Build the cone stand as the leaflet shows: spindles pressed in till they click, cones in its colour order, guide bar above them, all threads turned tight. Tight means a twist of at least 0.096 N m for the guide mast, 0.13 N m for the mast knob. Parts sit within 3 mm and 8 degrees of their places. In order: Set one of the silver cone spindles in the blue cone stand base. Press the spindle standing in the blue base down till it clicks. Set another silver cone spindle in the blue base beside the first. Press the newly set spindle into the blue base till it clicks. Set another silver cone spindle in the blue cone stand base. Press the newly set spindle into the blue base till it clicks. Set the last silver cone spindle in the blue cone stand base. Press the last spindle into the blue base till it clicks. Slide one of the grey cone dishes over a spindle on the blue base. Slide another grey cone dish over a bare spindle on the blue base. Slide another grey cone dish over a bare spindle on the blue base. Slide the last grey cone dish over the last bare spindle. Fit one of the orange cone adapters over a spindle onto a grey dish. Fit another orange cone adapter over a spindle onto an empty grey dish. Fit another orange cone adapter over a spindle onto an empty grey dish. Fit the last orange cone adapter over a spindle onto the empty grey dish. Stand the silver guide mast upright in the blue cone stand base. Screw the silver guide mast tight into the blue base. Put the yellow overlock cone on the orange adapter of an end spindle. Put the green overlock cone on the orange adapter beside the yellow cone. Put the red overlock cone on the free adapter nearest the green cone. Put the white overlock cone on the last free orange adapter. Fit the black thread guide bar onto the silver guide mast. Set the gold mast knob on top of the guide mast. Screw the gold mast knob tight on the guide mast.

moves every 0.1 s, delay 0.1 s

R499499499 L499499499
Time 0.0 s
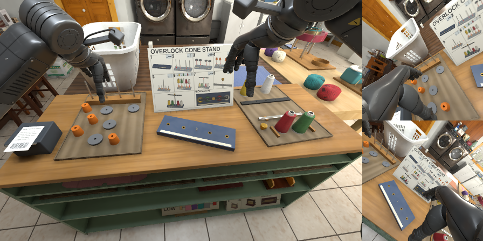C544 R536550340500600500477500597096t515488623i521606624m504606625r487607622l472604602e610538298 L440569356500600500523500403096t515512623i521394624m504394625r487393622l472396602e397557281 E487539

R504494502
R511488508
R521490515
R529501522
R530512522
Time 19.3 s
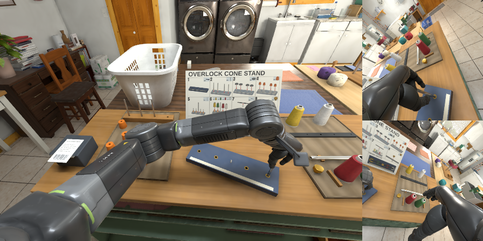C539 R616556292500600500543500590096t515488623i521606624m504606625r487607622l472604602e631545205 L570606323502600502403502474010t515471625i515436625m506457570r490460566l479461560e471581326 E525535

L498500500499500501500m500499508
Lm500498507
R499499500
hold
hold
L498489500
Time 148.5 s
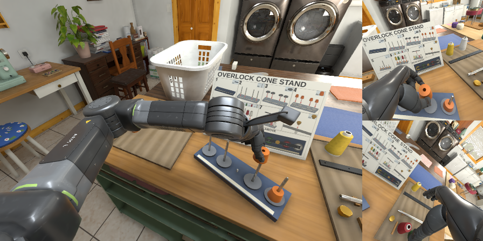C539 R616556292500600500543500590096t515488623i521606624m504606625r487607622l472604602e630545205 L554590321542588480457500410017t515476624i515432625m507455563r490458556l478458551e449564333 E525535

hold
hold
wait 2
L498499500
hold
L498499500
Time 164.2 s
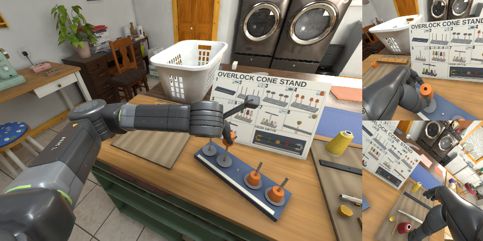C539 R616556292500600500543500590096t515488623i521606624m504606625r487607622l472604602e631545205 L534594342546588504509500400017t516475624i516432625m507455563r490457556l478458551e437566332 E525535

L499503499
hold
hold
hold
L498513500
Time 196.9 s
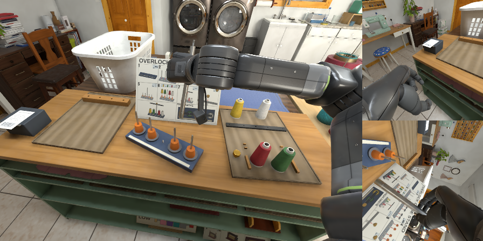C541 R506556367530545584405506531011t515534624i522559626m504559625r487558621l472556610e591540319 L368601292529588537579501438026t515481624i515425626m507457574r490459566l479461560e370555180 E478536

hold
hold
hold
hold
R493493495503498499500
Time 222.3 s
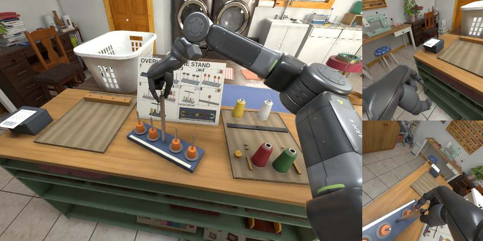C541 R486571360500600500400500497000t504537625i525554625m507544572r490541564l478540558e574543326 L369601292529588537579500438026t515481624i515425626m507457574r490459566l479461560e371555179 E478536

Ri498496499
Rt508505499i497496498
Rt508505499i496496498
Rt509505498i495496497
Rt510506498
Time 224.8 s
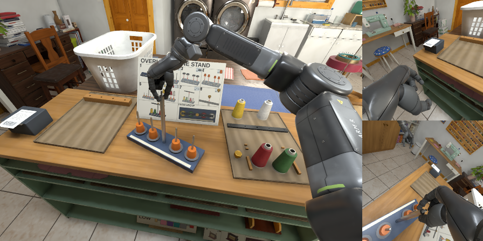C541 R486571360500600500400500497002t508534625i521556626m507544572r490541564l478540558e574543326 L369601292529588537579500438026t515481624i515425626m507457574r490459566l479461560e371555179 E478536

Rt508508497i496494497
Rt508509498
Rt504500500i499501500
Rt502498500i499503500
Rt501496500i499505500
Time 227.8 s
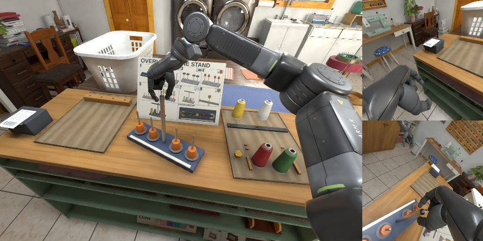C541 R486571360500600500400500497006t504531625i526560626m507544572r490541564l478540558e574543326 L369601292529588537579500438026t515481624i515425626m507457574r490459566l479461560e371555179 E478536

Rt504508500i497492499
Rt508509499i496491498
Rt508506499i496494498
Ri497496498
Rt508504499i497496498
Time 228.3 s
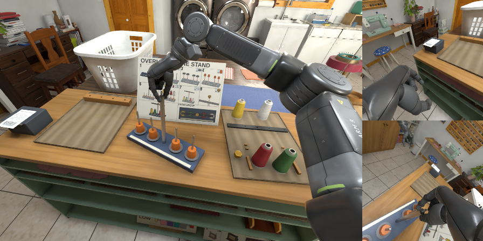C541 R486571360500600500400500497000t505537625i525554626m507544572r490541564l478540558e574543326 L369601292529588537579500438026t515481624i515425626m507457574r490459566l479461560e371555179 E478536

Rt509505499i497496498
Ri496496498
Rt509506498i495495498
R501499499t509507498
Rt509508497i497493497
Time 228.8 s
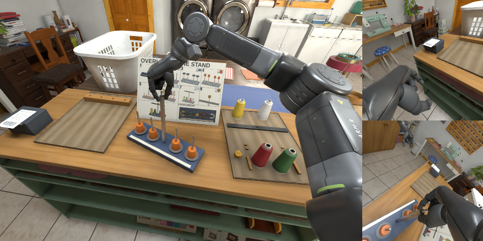C541 R486571360500600500400500497003t510533625i519558626m507544572r490541564l478540558e574543326 L369601292529588537579500438026t515481624i515425626m507457574r490459566l479461560e371555179 E478536

hold
Rt504500500i498501500
Rt503497500i499504500
Rt502496500i499505500
Rt498497500i502503500
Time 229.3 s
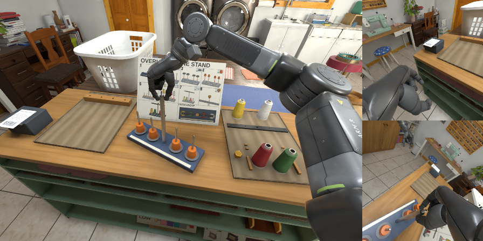C541 R485571360500600500400500497007t516530625i515561626m507544572r490541564l478540558e574543326 L369601292529588537579500438026t515481624i515425626m507457574r490459566l479461560e371555179 E478536

Rt492500500i507501500
Rt488504500i511497500
Rt488506500i510494500
Rt494507499i505494499
Rt502508499i499493499
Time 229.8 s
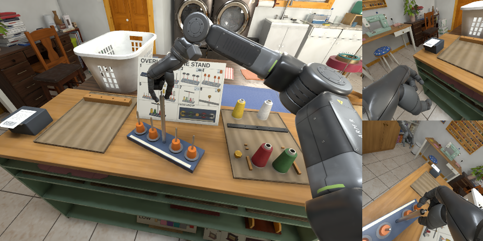C541 R485571360500600500400500497004t502532625i528559626m507544572r490541564l478540558e574543326 L369601292529588537579500438026t515481624i515425626m507457574r490459566l479461560e371555179 E478536

Rt507509499i496491498
Rt508508499i496492498
Rt508505500i497495499
Ri497496498
Rt507504499i496496498
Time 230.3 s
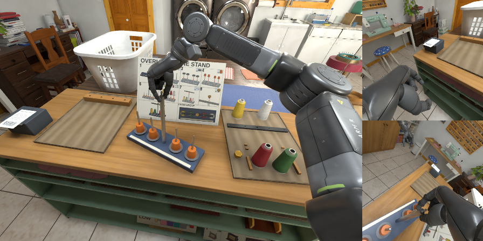C541 R485571360500600500400500497000t506537625i525553626m507544572r490541564l478540558e574543326 L369601292529588537579500438026t515481624i515425626m507457574r490459566l479461560e371555179 E478536

Rt509504499i496496498
Rt510505498i496496498
Ri496495498
Rt509508497i496494497
Rt508509498
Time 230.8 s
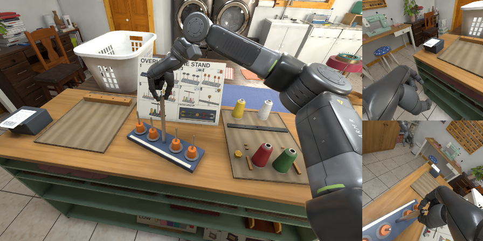C541 R485571360500600500400500497003t511533625i519557626m507544572r490541564l478540558e574543326 L369601292529588537579500438026t515481624i515425626m507457574r490459566l479461560e371555179 E478536

Ri499493498
Rt503498499i499503500
Rt502496499i499505500
Rt500496500i500504500
Rt495498500i505502500
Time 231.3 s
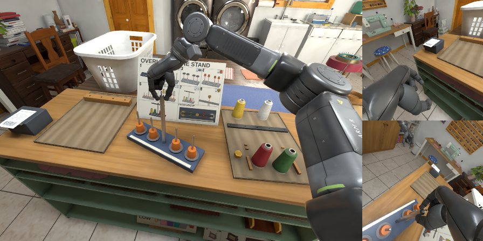C541 R485571360500600500400500497007t516531624i515561626m507544572r490541564l478540558e574543326 L369601292529588537579500438026t515481624i515425626m507457574r490459566l479461560e371555179 E478536

Rt489502500i510498500
Rt487506500i511495500
Rt491507500i507494500
Rt499507500i501493499
Rt506508499i497492498
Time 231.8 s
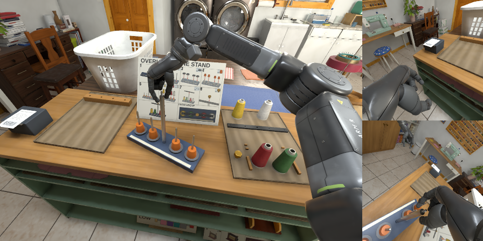C541 R485571360500600500400500497002t502534625i528557626m507544572r490541564l478540558e574543326 L369601292529588537579500438026t515481624i515425626m507457574r490459566l479461560e371555179 E478536

Rt508509499i495491498
Rt508505500i497495499
Ri497496499
Rt508505499i497496498
Rt508505499i496496498
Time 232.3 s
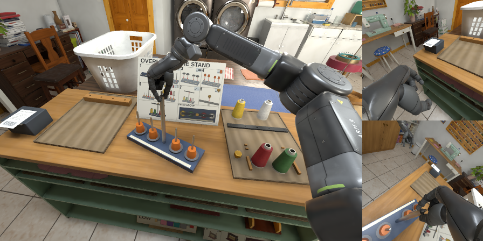C541 R486571360500600500400500497000t505536625i524554626m507544572r490541564l478540558e574543326 L369601292529588537579500438026t515481624i515425626m507457574r490459566l479461560e371555179 E478536

Rt509506498i496496498
Rt510506498i496495498
Ri496494497
Rt509508497
hold
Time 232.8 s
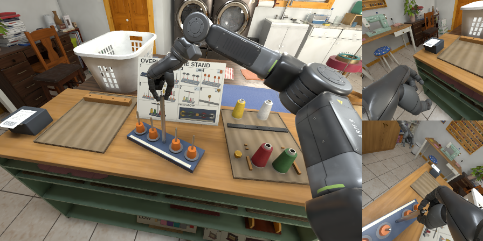C541 R485571360500600500400500497004t512532625i518558626m507544572r490541564l478540558e574543326 L369601292529588537579500438026t515481624i515425626m507457574r490459566l479461560e371555179 E478536

Rt503500500i498502500
Rt502497500i499505500
Rt501496500i499505500
Rt497497500i503503500
Rt491500500i508500500
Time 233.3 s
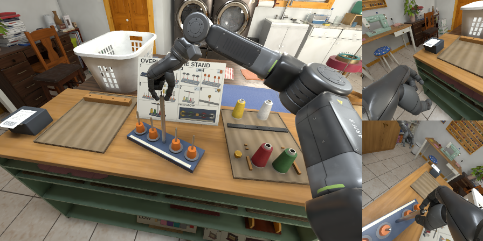C541 R485571360500600500400500497009t516529625i516563626m507544572r490541564l478540558e574543326 L369601292529588537579500438026t515481624i515425626m507457574r490459566l479461560e371555179 E478536

Rt487504500i511496500
Rt489506500i510494500
Rt496507500i504494500
Rt503508499i498492499
Rt507509499i494491498
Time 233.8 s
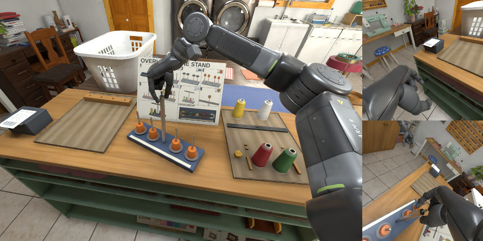C541 R485571360500600500400500497002t502534625i529557626m507544572r490541564l478540558e574543326 L369601292529588537579500438026t515481624i515425626m507457574r490459566l479461560e371555179 E478536

Rt508506499
Ri497496498
Rt508505499
Rt508505499i497496498
Rt509505499i496496498
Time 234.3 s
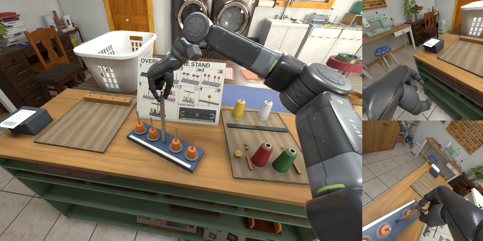C541 R486571360500600500400500497000t506536625i524555625m507544572r490541564l478540558e574543326 L369601292529588537579500438026t515481624i515425626m507457574r490459566l479461560e371555179 E478536

Rt509506498i495495498
Rt510507498i496495498
Ri497494498
Rt508509498
Rt504500500i498501500
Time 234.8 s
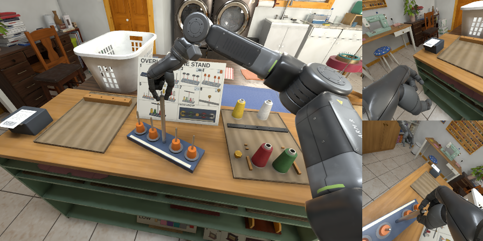C541 R485571360500600500400500497004t513532625i517558626m507544572r490541564l478540558e574543326 L369601292529588537579500438026t515481624i515425626m507457574r490459566l479461560e371555179 E478536

Rt503498500i498503500
Rt502496499i499505499
Rt499497499i501504499
Rt493499500i506502500
Rt488503500i510497500
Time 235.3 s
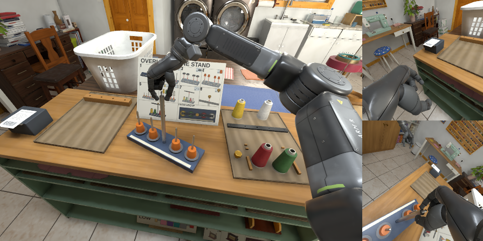C541 R485571360500600500400500497010t515529625i516563625m507544572r490541564l478540558e574543326 L369601292529588537579500438026t515481624i515425626m507457574r490459566l479461560e371555180 E478536

Rt488506500i511494500
Rt493507500i506493500
Rt500507499i500493499
Rt506509499i496492498
Rt508508499i495492498
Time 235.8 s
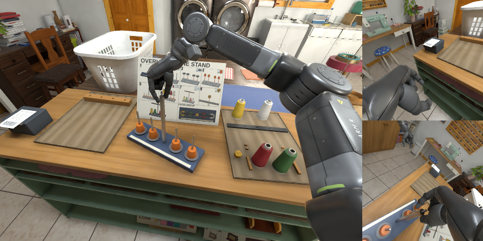C541 R486571360500600500400500497000t503536625i527554625m507544572r490541564l478540558e574543326 L369601292529588537579500438026t515481624i515425626m507457574r490459566l479461560e371555179 E478536

Rt508505500i497495499
Ri497496499
Rt508504499i497496498
Rt508505499i496496498
Rt509505498i496496498
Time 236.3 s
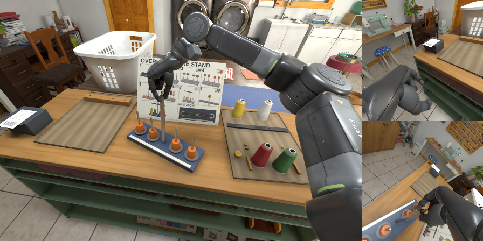C541 R486571360500600500400500497000t506536625i523555626m507544572r490541564l478540558e574543326 L369601292529588537579500438026t515481624i515425626m507457574r490459566l479461560e371555180 E478536

Rt510506498i496495498
R501500500i496494498
Rt508509497
hold
Rt503499500i499502500
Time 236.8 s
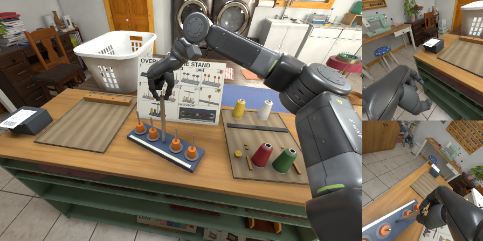C541 R485571360500600500400500497004t514532625i516558626m507544572r490541564l478540558e574543326 L369601292529588537579500438026t515481624i515425626m507457574r490459566l479461560e371555180 E478536

Rt502496500i499505500
Rt501496500
Rt496498500i504503500
Rt490501500i509499500
Rt487505500i512496500
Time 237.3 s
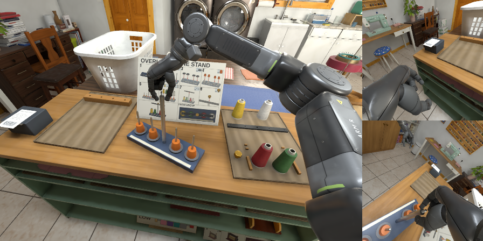C541 R485571360500600500400500497010t514528625i518563626m507544572r490541564l478540558e574543326 L369601292529588537579500438026t515481624i515425626m507457574r490459566l479461560e371555179 E478536

Rt490507499i508494499
Rt497507500i502493499
Rt504508499i497492498
Rt507509499i495491498
Rt508506500i496495499
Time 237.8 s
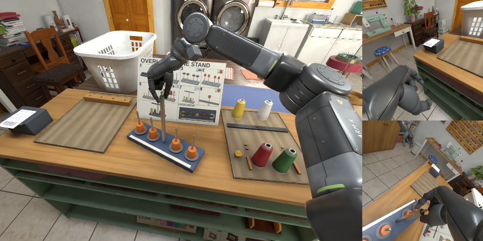C541 R485571360500600500400500497000t504537625i526554625m507544572r490541564l478540558e574543326 L369601292529588537579500438026t515481624i515425626m507457574r490459566l479461560e371555179 E478536

hold
Rt508505499
Rt509505499i497496498
Rt509505498i496496497
Rt509506498i495495497
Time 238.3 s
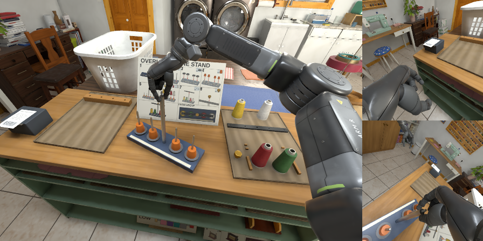C541 R485571360500600500400500497000t507535625i523556626m507544572r490541564l478540558e574543326 L369601292529588537579500438026t515481624i515425626m507457574r490459566l479461560e371555179 E478536

Rt510507498i496494498
Ri497493498
Rt508509497
Rt504500499i499501500
Rt502497500i499504500
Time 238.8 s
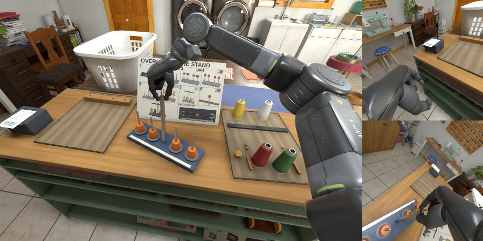C541 R485571360500600500400500497004t514532625i516558626m507544572r490541564l478540558e574543326 L369601292529588537579500438026t515481624i515425626m507457574r490459566l479461560e371555179 E478536

Rt501496500i499505500
Rt498497500i502503500
Rt492500500i507501500
Rt488504500i511497500
Rt488506500i510494500
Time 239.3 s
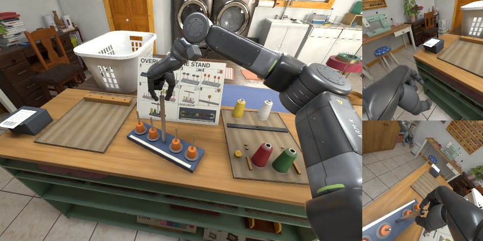C541 R485571360500600500400500497010t510529625i520563626m507544572r490541564l478540558e574543326 L369601292529588537579500438026t515481624i515425626m507457574r490459566l479461560e371555179 E478536

Rt495507499i505493499
Rt502508499i499492498
Rt507509499i496491498
Rt507508499i495492498
Rt508505500i497496499
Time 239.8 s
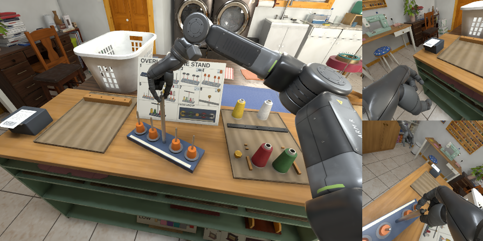C541 R485571360500600500400500497000t504537625i526553625m507544572r490541564l478540558e574543326 L369601292529588537579500438026t515481624i515425626m507457574r490459566l479461560e371555179 E478536

Ri497496498
Rt508504499i497497498
Rt508505498i496496498
Rt509505498i495496498
Rt510506498
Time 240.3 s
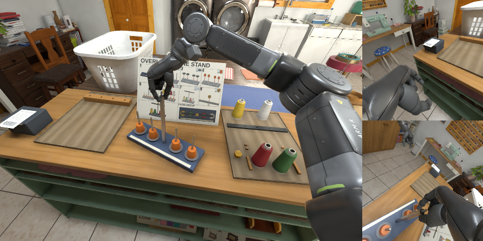C541 R485571360500600500400500497001t507534625i522556626m507544572r490541564l478540558e574543326 L369601292529588537579500438026t515481624i515425626m507457574r490459566l479461560e371555179 E478536

Ri496494498
Rt508509498
hold
Rt503499500i500503500
Rt502496500i500505500
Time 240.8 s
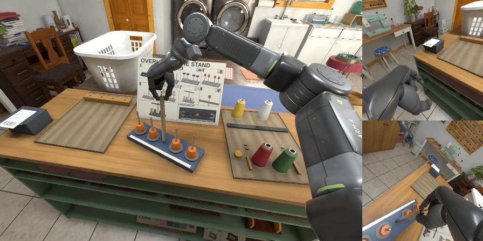C541 R485571360500600500400500497004t515532625i516559626m507544572r490541564l478540558e574543326 L369601292529588537579500438026t515481624i515425626m507457574r490459566l479461560e371555179 E478536

Rt500496500
Rt494498500i504502500
Rt489502500i509498500
Rt487505500i511495500
Rt492507499i508494499
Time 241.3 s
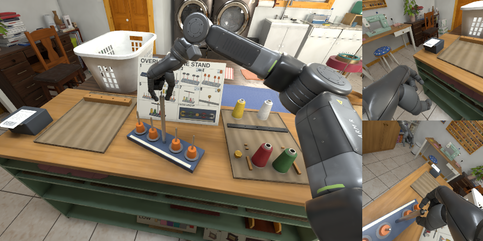C541 R485571360500600500400500497009t508530625i523562626m507544572r490541564l478540558e574543326 L369601292529588537579500438026t515481624i515425626m507457574r490459566l479461560e371555179 E478536

Rt499508499i502493499
Rt505509499i497492498
Rt508509499i495491498
Rt508505500i496495499
hold
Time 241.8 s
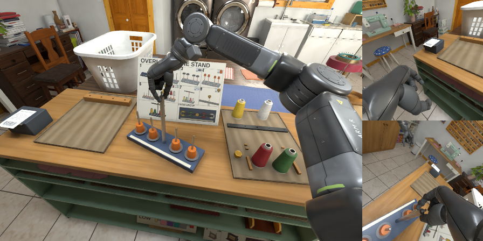C541 R485571360500600500400500497000t505538625i525553625m507544572r490541564l478540558e574543326 L369601292529588537579500438026t515481624i515425626m507457574r490459566l479461560e371555179 E478536

Rt507504499i497496498
Rt508504499i497496498
Rt509505498i496496498
Rt509506498i495496498
Rt509507498
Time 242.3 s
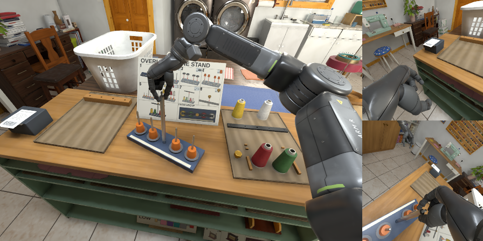C541 R485571360500600500400500497001t508534625i521556626m507544572r490541564l478540558e574543326 L369601292529588537579500438026t515481624i515425626m507457574r490459566l479461560e371555179 E478536

Rt509508497i497493497
hold
Rt503500500i498502500
Rt502497500i499505500
Rt501496500
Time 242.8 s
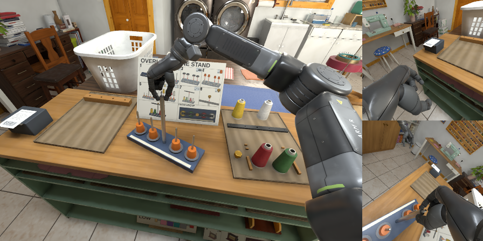C541 R485571360500600500400500497006t515531625i516560626m507544572r490541564l478540558e574543326 L369601292529588537579500438026t515481624i515425626m507457574r490459566l479461560e371555179 E478536

Rt497497500i503503500
Rt491500500i508500500
Rt487504500i511496500
Rt489506500i510494500
Rt496507499i504494499
